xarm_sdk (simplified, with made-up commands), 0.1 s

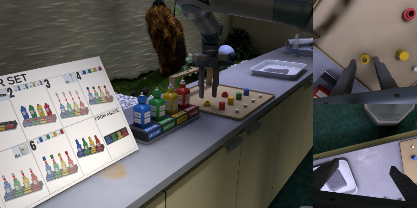R 481 -261 309, 0 0 -100, 14 99 0, 128. L 536 281 53, 0 0 -100, -41 -91 0, 44. Base. Camera -354 1265 458, 74 -60 -32, -63 -78 1
right.set_servo_cartesian([480.7, -261.0, 309.2, -179.9, -0.2, 172.2])
right.set_gripper_position(850)
left.set_servo_cartesian([535.7, 280.9, 53.5, 179.9, 0.0, -24.1])
left.set_gripper_position(290)
base.move(0.0, 0.0, 0.0)

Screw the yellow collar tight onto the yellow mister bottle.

right.set_servo_cartesian([480.9, -261.1, 309.0, -179.9, -0.2, 172.2])
left.set_servo_cartesian([535.9, 281.5, 49.1, 179.9, 0.0, -24.1])
base.move(-0.1, 0.1, 0.0)
